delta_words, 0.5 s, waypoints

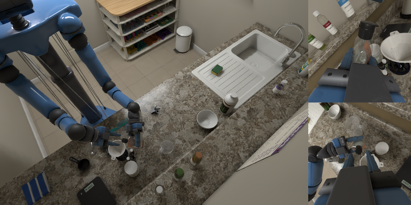R -238 888 305, 64 76 9, -7 17 -98, 40. L -158 988 306, 4 30 -95, -78 61 16, 41. Base. Camera 1215, -4 86 52, 100 4 0

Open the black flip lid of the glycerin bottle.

R right 2 away 1 L right 1 down 1 tipaway 0 close 5 B500500500
